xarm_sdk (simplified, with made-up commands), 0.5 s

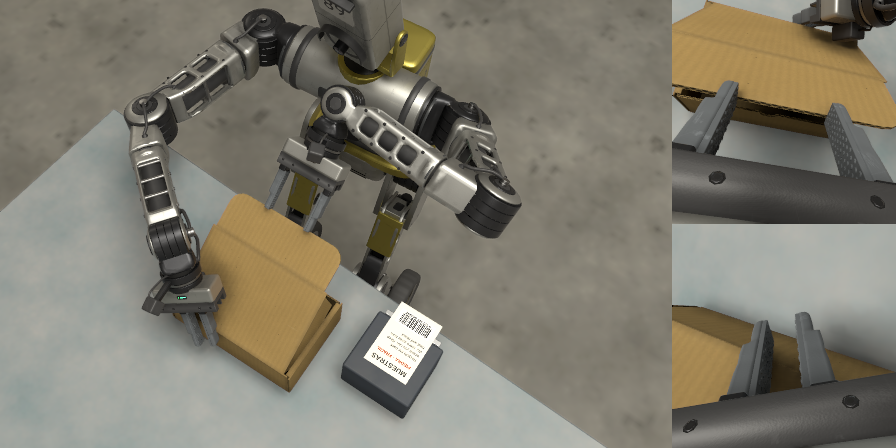R 614 4 77, 34 47 -81, 38 -86 -34, 19. L 390 48 229, 75 -4 -66, -5 -100 0, 70. Base. Camera 937 395 1403, -43 -20 -88, -49 87 4
right.set_servo_cartesian([614.2, 4.2, 77.3, -157.3, -28.1, 12.7])
right.set_gripper_position(151)
left.set_servo_cartesian([390.1, 47.8, 228.6, 179.9, -48.7, -3.1])
left.set_gripper_position(541)
base.move(0.0, 0.0, 0.0)

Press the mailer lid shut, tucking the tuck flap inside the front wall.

right.set_servo_cartesian([612.5, 5.3, 75.8, -157.8, -30.5, 13.5])
right.set_gripper_position(154)
left.set_servo_cartesian([399.6, 48.0, 146.2, 179.9, -55.3, -2.6])
left.set_gripper_position(543)
base.move(0.1, 0.0, 0.0)
